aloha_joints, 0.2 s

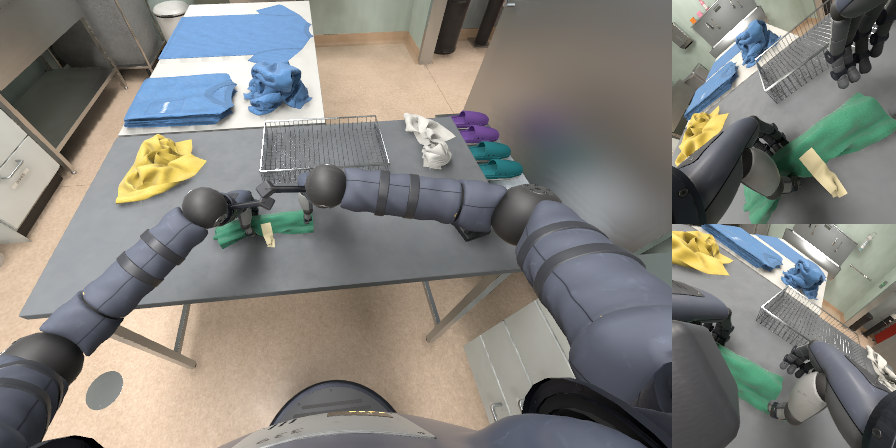R joints 63 20 -83 97 28 -73 80, 560 23 902, 3 14 -99, 100 5 4, 50, tips 15 14 124, 21 79 125, 4 79 125, -13 80 122, -28 82 109. L joints 32 34 -45 103 22 -72 48, 563 160 857, 0 -7 -100, -100 0 0, 42, tips 16 -16 125, 21 -73 125, 4 -71 125, -13 -69 123, -28 -68 109. Torso joints 737. Base. Head -6 54. Camera 123 -7 1438, 58 -6 -81, -10 -99 0
[0.553, 0.586, -0.782, 1.790, 0.382, -1.260, 0.833, 0.43, 0.016, -0.016, 0.125, 0.021, -0.073, 0.125, 0.004, -0.071, 0.125, -0.013, -0.069, 0.123, -0.028, -0.068, 0.109, 1.101, 0.353, -1.447, 1.692, 0.497, -1.271, 1.400, 0.52, 0.015, 0.014, 0.124, 0.021, 0.079, 0.125, 0.004, 0.079, 0.125, -0.013, 0.080, 0.122, -0.028, 0.082, 0.109, 0.737, 0.000, 0.000, 0.000, -0.102, 0.948]

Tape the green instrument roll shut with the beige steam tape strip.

[0.552, 0.586, -0.782, 1.789, 0.381, -1.259, 0.833, 0.28, 0.015, -0.024, 0.124, 0.021, -0.069, 0.125, 0.004, -0.070, 0.125, -0.013, -0.067, 0.122, -0.028, -0.069, 0.109, 1.101, 0.352, -1.448, 1.690, 0.495, -1.271, 1.401, 0.52, 0.015, 0.015, 0.124, 0.021, 0.079, 0.125, 0.004, 0.079, 0.125, -0.013, 0.080, 0.122, -0.027, 0.082, 0.109, 0.737, 0.000, 0.000, 0.000, -0.105, 0.947]
